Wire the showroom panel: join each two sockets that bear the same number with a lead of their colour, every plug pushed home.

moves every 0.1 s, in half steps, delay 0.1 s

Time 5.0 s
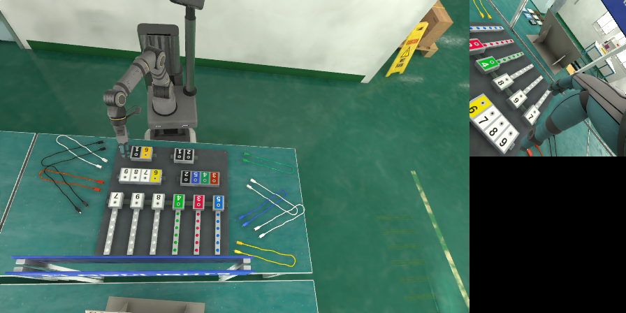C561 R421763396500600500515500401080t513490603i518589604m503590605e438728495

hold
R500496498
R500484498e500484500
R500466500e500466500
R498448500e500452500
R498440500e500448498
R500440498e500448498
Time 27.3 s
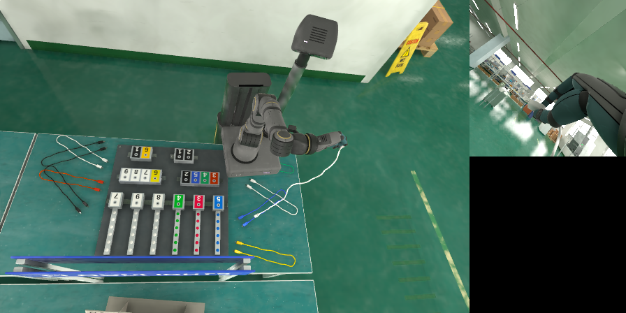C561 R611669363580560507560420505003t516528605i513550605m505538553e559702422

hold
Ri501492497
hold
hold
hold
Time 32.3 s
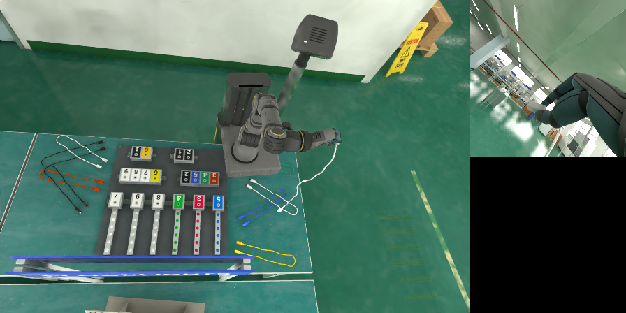C561 R607669364579560508560420506002t513529604i513550605m505538553e559702422

hold
hold
hold
hold
hold
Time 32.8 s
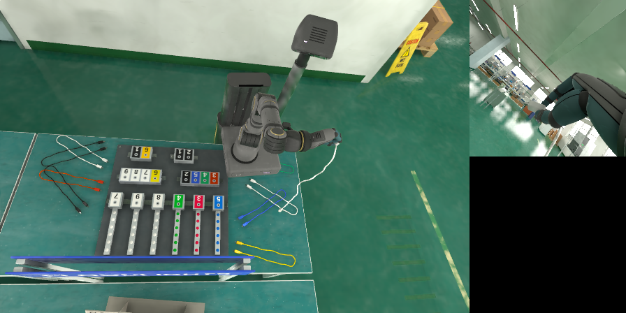C561 R607669364579560508560420506002t513529604i513550606m505538553e559702422

hold
hold
hold
hold
hold
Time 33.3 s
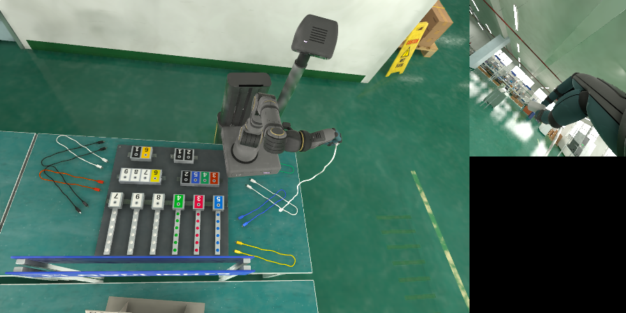C561 R607669364579560508560420506002t513529604i513550606m505538553e559702422

hold
R508498511
R515498524500502500500
R513504536503508506500
R503512540508514511500
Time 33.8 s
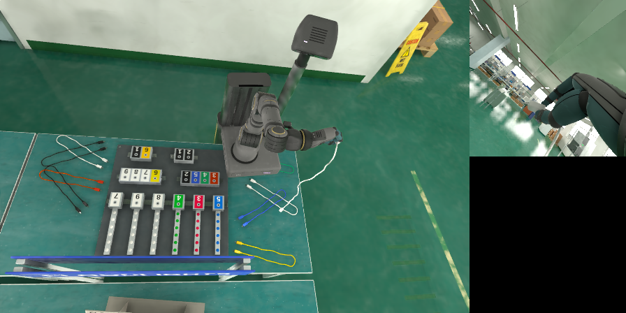C561 R608668366579560507560420505002t513529604i513550606m505538553e559702424

R490518534513520518500
R480520524519526523500i501491497
R474522515521530527500t501510497i502489496
R469524510523532526500t500508498i501491497
R465526509523532526500t500507498
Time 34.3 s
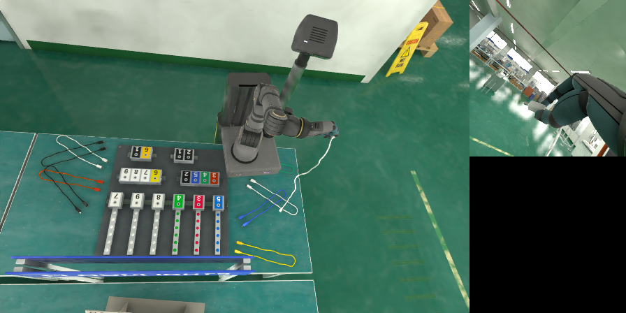C561 R606672372572570502569429487002t513529604i513550605m505538553e561703435

R463528507523532524500i501492498
R458530506523532524500
R454532503523532524500
R449536501524532522500
R447538500524534522500t501510497i502490497
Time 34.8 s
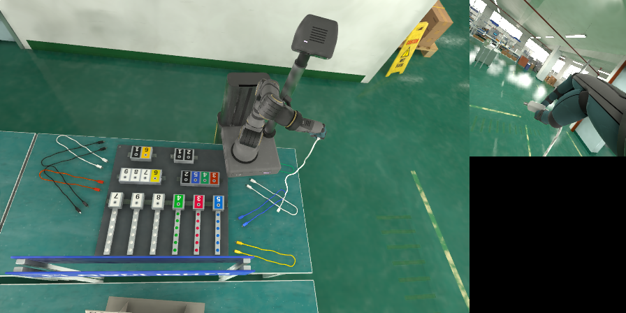C561 R598679374558582500574448458003t513528604i513550606m505538553e563704442

R443540498524534520500t501512496i502489496
R440542497522534520500t501513496i502487495
R436544496524534520500t501515495i502485494
R434546494524534520500t501517494i503484494
R429548493524536520500t501518493i503484493
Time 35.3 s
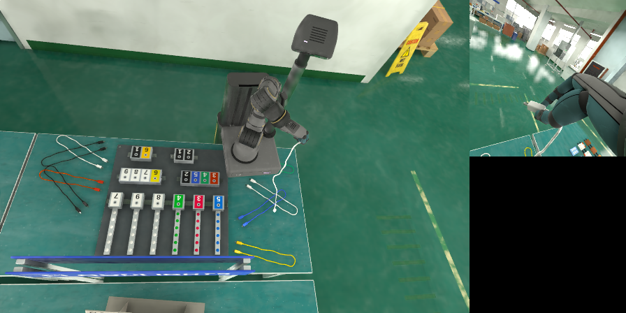C561 R585689375545589502566468432002t513529604i513549605m505538553e566705445

R428552493522536518500
R425554492522536518500i502483493
R425554490522538518500
R423556490520538519500
R421558488520538519500e517502493
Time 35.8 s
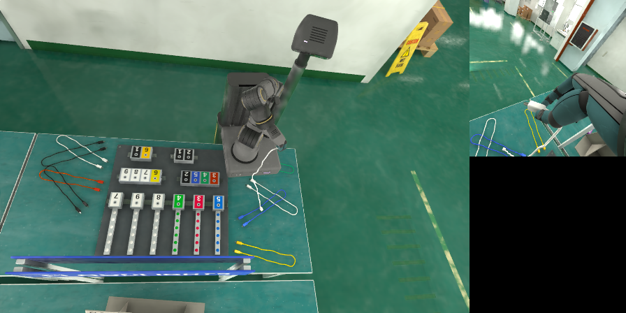C561 R570699374534594507550488414001t513529604i513549605m505538553e569706446

R419560489520538519500e517500491
R416560487520538519500t502516494e514498487
R416562485519538517500
R416564485517538517500
R414564486518540519500
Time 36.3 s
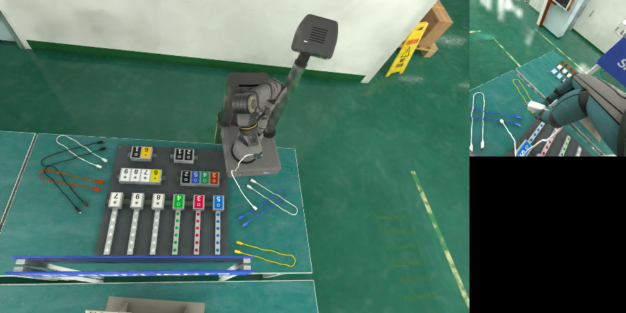C561 R550714372524596513520508402001t513530604i513549606m505538553e572706445

R414564486516540519500
R414566486516540519500
R414568484516538519500
R414568484516538519500
R414570484516538521500
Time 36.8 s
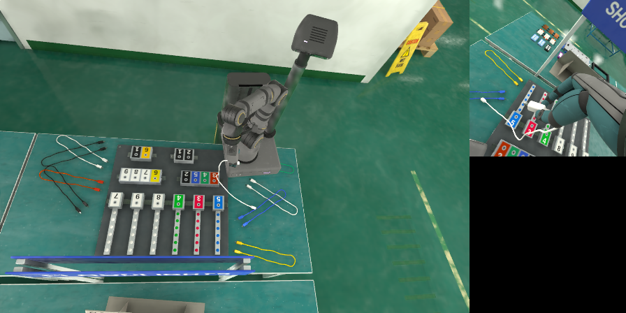C561 R531729369516597520488522403001t513530604i513549606m505538553e572705441

R414570484514538522500
R414570484514538522500
R415570481515538524500
R415572481515538524500
R417572481515538524500
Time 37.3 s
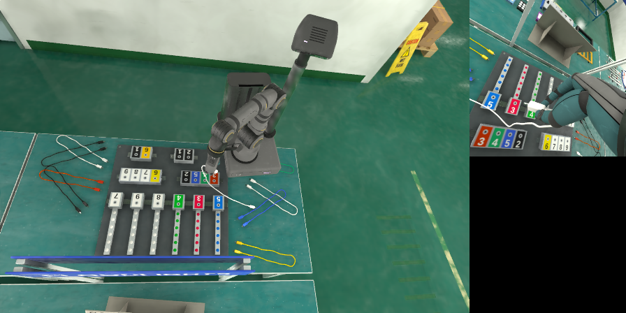C561 R512744366508596528457529414001t513530604i513549606m505538553e568703434

R419574482513538524500
R421574480513536526500
R423574480515536526500
R425574479515534526500
R425574481515534528500
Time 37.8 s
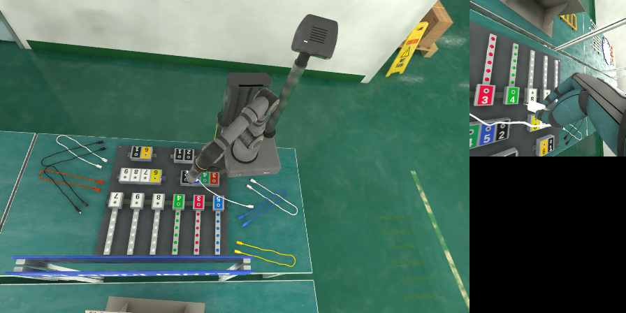C561 R494760363500593538430527434001t513530604i513549606m505538553e559702425

R427574481515534528500
R429574481515534528500
R434574482518534529500
R436574481518532529500
R437574481520532529500e429550424
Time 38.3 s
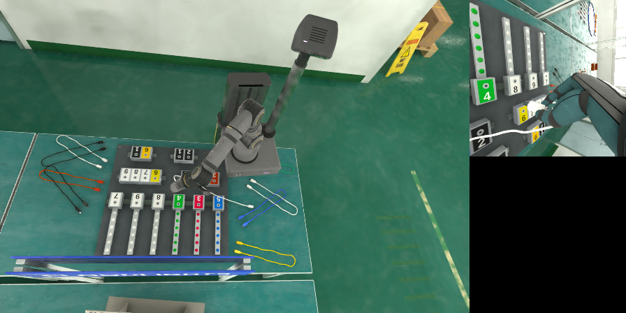C561 R477776360494586550411518458001t513530604i513549606m505538553e544705411

R437580481520530529500e428562420
R434590482519528527500
R432600482517524523500
R432610484512518518500
R438614485
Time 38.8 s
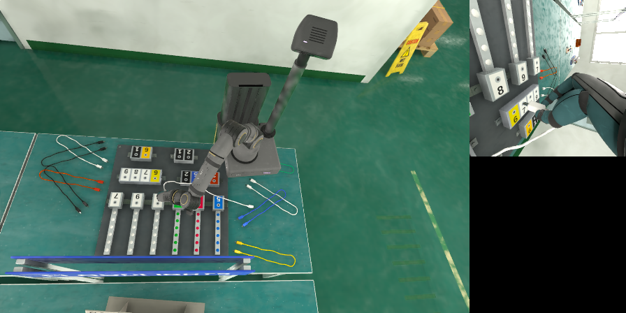C561 R464792357490577563402505479001t513530604i513549606m505538553e529720393

R451608489503504506500
R466596492
R480576493
R491558496
R497534496t503511496i502488495
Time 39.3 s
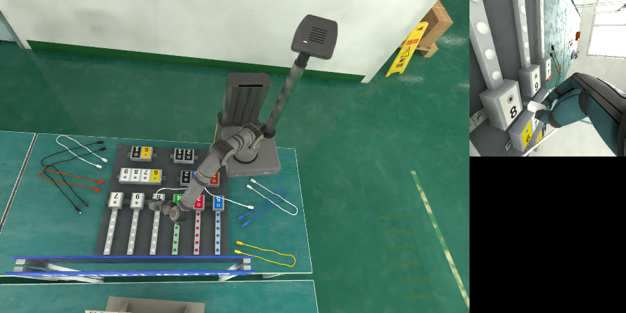C561 R452817355490573567401500486001t513530604i513549606m505538553e521737383

Rt502506498i501492497
hold
hold
Rt500508498
hold
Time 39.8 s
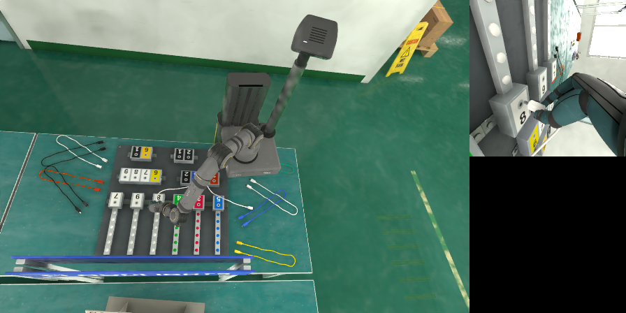C561 R452821354490573567401500485003t515528604i513549605m505538553e520740381

R500498502
hold
R500498502
hold
hold
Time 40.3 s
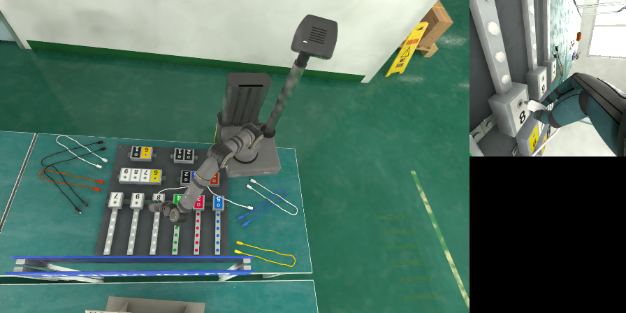C561 R452821355490574567401500485003t514528605i513549605m505538553e520740381

R502502500510500498500
R500506498522500496500
R499510496529500493500
R497510496529500493500
R500508498522500496500
R500506500
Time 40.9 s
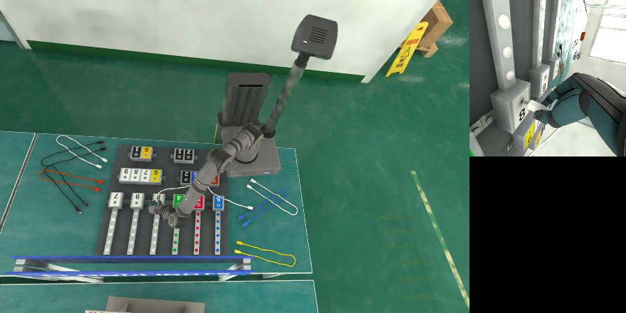C561 R452822355492564577401505486003t514528605i513549605m505538553e519747378

R500506500
R500506500
R500506500
R502506500
R500508500500508500500
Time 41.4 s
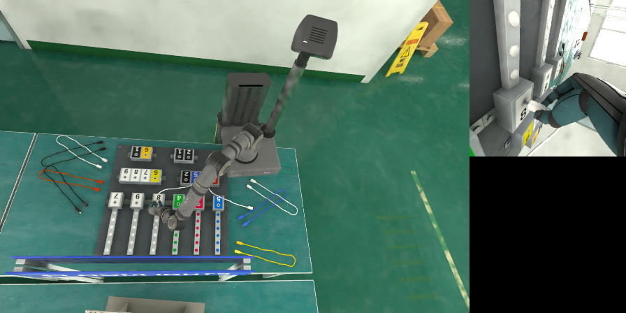C561 R452823355492560580401506486003t514528604i513549605m505538553e519750377

R500508500500518500500t500509497
R498506500500526500500t501511497i502490497
R498506500500528500500t501512496i502488496
R498506500500528498500t502514495i502486495
R498506500500528498500t503515495i503484494
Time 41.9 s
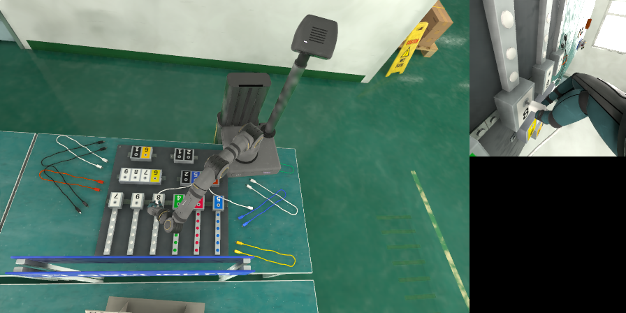C561 R452824355502560580400506498002t513529604i513550605m505538553e518758376

R498506500500528500500t503516494i503482493
R500506502500520500500
hold
R505504503t504516494
Re498510502
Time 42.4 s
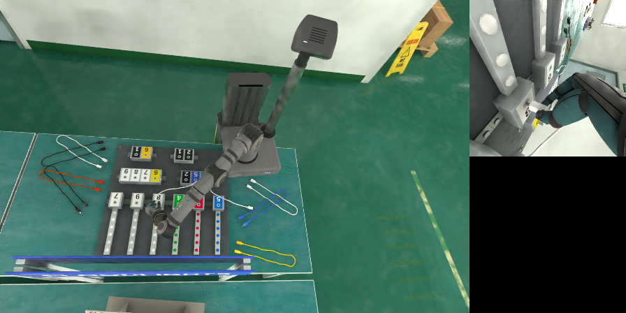C561 R451824354516560578401506515001t512530604i513550605m505538553e518776376

hold
hold
hold
hold
R499506496500490500500
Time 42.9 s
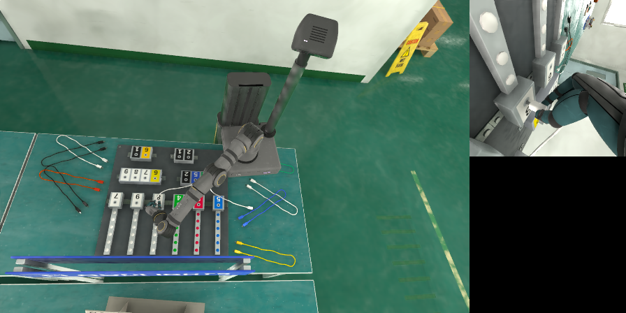C561 R452824355516560578401506516001t513530604i513550605m505538553e518777376

R502508498500482500500t504524489i505474487
R506510501500474498500t505530484i507469482
R509512502500470498500i507468481
R510514500500464498500t506530484
R510516500500462498500
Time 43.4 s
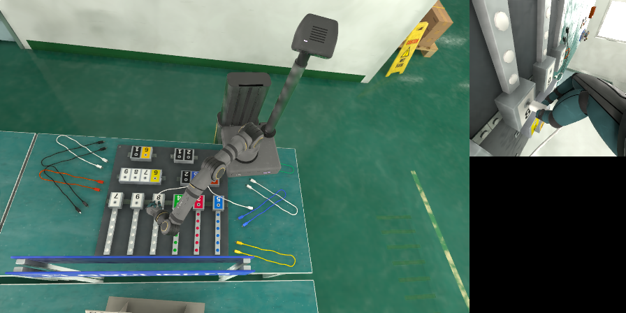C561 R452825355505560580400506502000t513531604i513550605m505538553e515762378

R513516502500460498500
R513518504500460498500
R513518504500460498500
R511520506499460496500
R511520506499462496500t505530484e500460520
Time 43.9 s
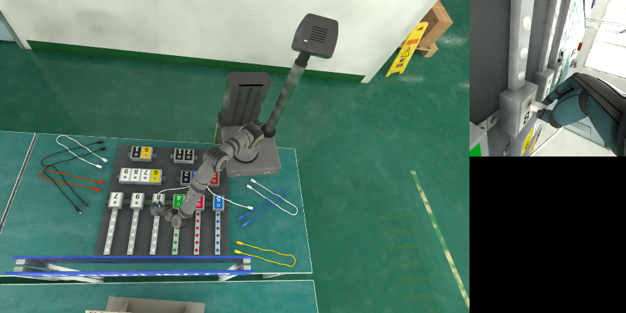C561 R452826354483559579403505476000t512531603i513550605m505538553e516747381

R509516504499474496500e499474516
hold
hold
R505512503502498498500
hold
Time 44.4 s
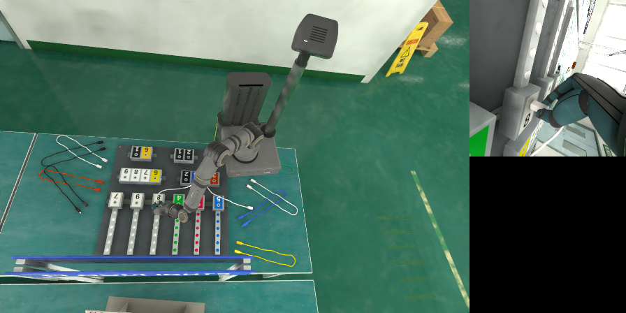C561 R453826355468560574410505457000t512532603i513550606m505538553e517741383

hold
R502506502t503523489i505474487
R502502502t501508497i502490497
R502500502t500499500i500501500
R504500497t500499500i500501500
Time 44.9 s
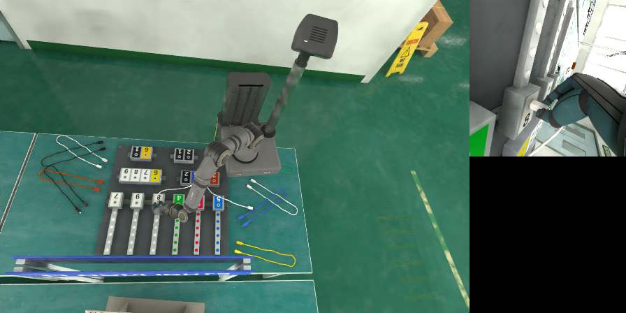C561 R453826355468559574410506457000t513531603i513551606m505538553e517741383

R510498488t500498500i500501500
R516492479t500497500i500501499
R521470472t500494500i500503499m500500501
R523446469500500498500t500494501i500502499m500501503
R532422466494496491500i500502500m500500504
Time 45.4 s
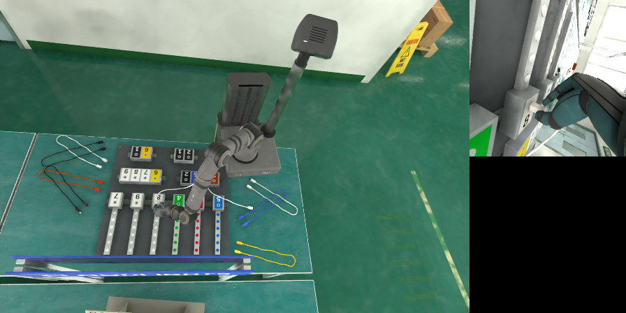C561 R455825352468559574410507456006t513528604i513555605m505538553e518740383

R546410465488490482500t500497501m500499506
R573418466483486475500i500499500m500499504
R598434470480484469500m500500503e528422552
R617458474477484466500m500500502
R625474481477484464500
